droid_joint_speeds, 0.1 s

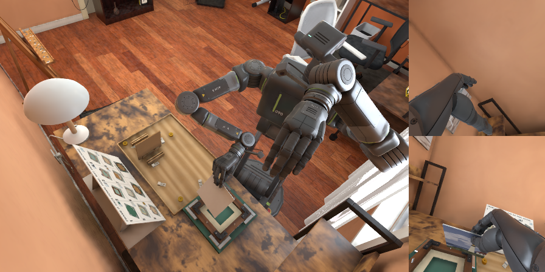R joints 81 31 -122 131 -12 -106 135, 438 -95 193, 67 16 -72, 73 -31 61, 0, tips 15 39 124, 24 51 126, 6 52 125, -10 43 56, -22 42 51. L joints 124 13 -66 72 49 -88 51, 569 39 710, 59 0 -81, -81 0 -59, 96, tips 15 12 123, 21 -106 124, 4 -106 125, -13 -107 122, -28 -104 102. Torso joints 321. Base. Camera 893 35 1145, -53 -27 -81, -56 82 8

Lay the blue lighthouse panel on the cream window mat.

[-0.46, -0.07, 0.12, -0.34, -0.80, 0.38, -0.30, 1.00, 0.000, 0.000, 0.000, 0.000, 0.000, 0.000, 0.000, 0.000, 0.000, 0.000, 0.000, 0.000, 0.000, 0.000, 0.000, -0.01, 0.01, 0.00, 0.02, 0.00, 0.00, 0.01, 0.00, 0.000, 0.000, 0.000, 0.000, 0.000, 0.000, 0.000, 0.000, 0.000, 0.000, 0.000, 0.000, 0.000, 0.000, 0.000, 0.005, 0.000, 0.000, 0.00]
